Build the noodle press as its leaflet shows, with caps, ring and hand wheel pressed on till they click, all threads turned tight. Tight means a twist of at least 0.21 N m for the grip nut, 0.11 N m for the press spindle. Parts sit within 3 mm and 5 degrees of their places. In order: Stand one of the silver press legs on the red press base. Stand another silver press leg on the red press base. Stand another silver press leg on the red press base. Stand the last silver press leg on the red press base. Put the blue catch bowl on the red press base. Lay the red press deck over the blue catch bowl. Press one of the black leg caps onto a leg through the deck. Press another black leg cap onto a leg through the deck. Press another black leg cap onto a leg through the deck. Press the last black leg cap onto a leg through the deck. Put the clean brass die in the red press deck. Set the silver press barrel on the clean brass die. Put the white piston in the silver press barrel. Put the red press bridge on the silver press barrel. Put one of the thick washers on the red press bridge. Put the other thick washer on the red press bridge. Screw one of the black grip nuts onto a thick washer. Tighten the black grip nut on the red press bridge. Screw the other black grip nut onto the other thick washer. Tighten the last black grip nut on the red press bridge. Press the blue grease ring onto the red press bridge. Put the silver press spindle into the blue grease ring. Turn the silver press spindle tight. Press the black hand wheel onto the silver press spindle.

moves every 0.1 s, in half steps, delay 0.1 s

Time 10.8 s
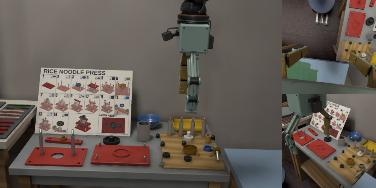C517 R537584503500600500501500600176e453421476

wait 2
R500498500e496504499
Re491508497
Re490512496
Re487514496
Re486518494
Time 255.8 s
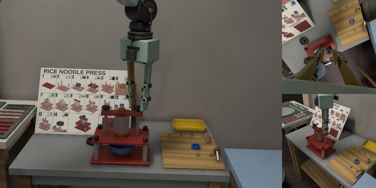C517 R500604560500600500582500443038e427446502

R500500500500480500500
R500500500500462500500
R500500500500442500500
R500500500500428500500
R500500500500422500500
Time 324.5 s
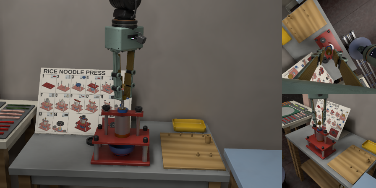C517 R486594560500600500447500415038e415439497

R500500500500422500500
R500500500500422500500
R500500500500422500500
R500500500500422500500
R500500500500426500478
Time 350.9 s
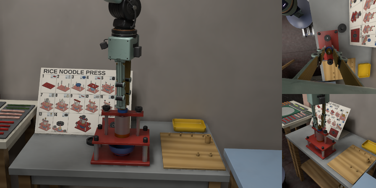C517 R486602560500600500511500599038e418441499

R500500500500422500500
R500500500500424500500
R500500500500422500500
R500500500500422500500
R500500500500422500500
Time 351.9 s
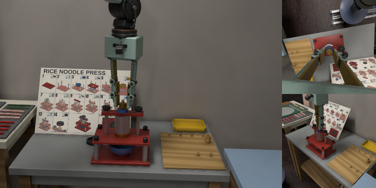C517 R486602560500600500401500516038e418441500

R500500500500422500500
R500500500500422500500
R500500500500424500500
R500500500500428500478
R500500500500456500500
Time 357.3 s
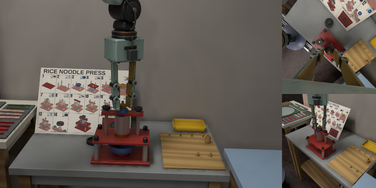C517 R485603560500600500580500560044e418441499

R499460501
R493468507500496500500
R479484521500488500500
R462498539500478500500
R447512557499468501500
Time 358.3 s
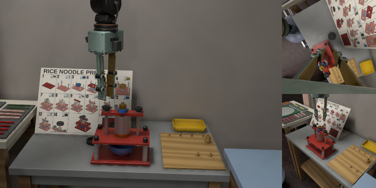C517 R465603582501600499548501588040e409443512

R457580544503474503500
R471594530504482501500
R486602514504492501500
R496602504
R501592499
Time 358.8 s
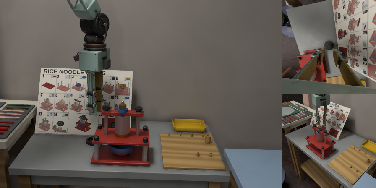C517 R456627591500600499531501595040e415454529

R501574499
R500552500
R501534499
R501516499
hold
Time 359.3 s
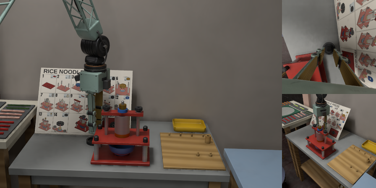C517 R456642591500600500531500595040e420460536

hold
hold
hold
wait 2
R496518499
R493534499
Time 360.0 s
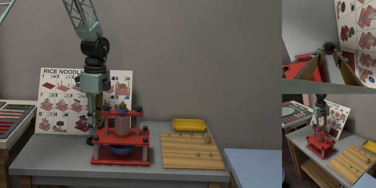C517 R456643591500600500531500595040e420461537

R496538501
R497528500
R500516500
R500506500
hold
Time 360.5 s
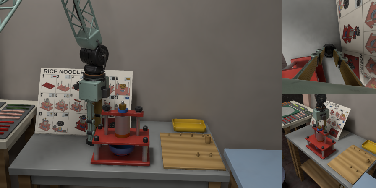C517 R455651591500600500531500595040e422464540

R500500500500500500472
hold
hold
hold
hold
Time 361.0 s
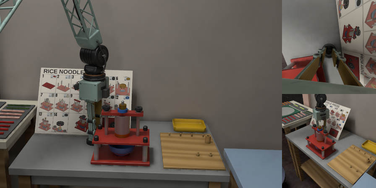C517 R455650591500600500531500595023e422464540

hold
hold
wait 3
R500482500
R500462500
R499436499
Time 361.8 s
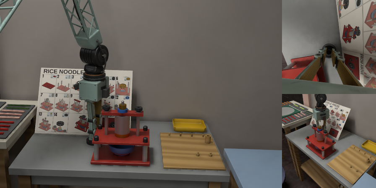C517 R455648591500600500531500595022e421462538

R500420500
R500404500
R503400500
R507400496499498501500
R513402487499496501500
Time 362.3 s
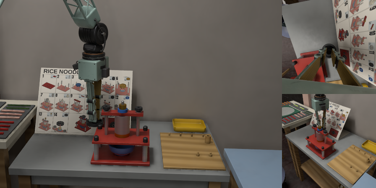C517 R455624590500600501531499595022e411449523

R524410476499494501500
R535416464499492501500
R548426454499488501500
R556434446497486500500
R560442441499486499500
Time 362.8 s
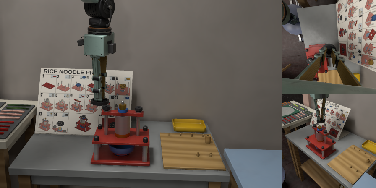C517 R464600581499600501523499597022e408440507

R562446440499486499500
R562450440497486497500
R560456441496486499500
R555472447496488499500
R545490457496490499500
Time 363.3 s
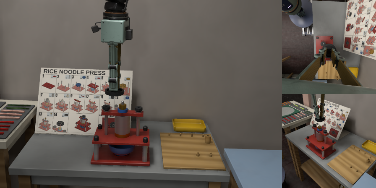C517 R480586565499600502510499599022e410437495

R528508474497492497500
R513518487
R504516496
hold
hold
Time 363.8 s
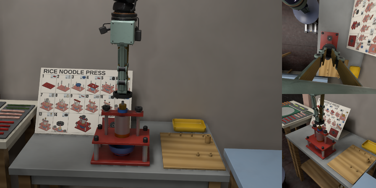C517 R485588560500600500505500600022e412438494

hold
hold
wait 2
R500514500
R500528500
R500532500
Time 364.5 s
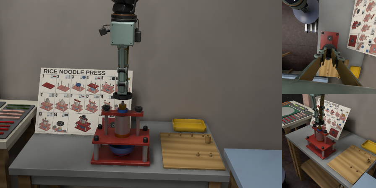C517 R485591560500600500505500600022e414438496

R500526500
R500520500
R500514500
hold
hold
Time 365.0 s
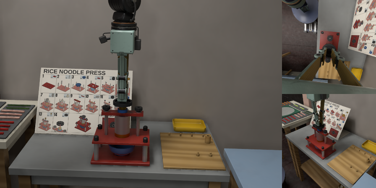C517 R485596560500600500505500600022e415440497

hold
R500510500
R500518500
R500524500
R500528500
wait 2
R500514500
R500504500
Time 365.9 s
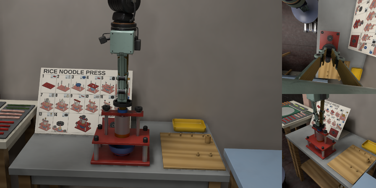C517 R485597560500600500505500600022e416440497

R500502500
hold
hold
R500498500
R500496500
hold
hold
R500498500
R500500500499500501518
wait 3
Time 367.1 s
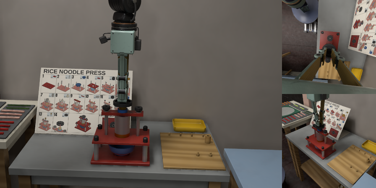C517 R485596560500600500505500600026e416440497

hold
hold
hold
hold
R500480500
R500458500500500500540
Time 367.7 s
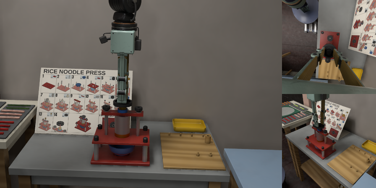C517 R485595560499600500505500600040e415439497

R500430500501500499540
R500416500500500500540
R499414499499500501540
R500426500499500501540
R501446501499500501540
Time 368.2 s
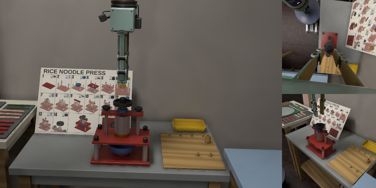C517 R485574560500600500505500600040e407435490

R500464500500500500540
R501486501500500500540
R500496500499500501533
hold
hold
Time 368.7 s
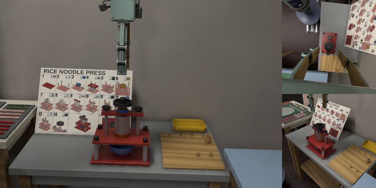C517 R485569560500600500505500600090e406434489

hold
hold
hold
hold
hold
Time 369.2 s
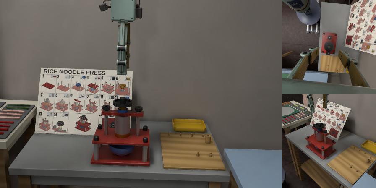C517 R485569560500600500505500600090e406434489

hold
hold
hold
hold
hold
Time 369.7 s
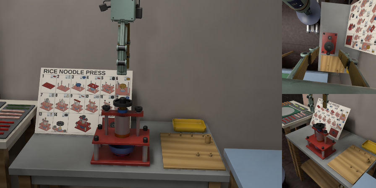C517 R485569560500600500505500600090e406434489

done
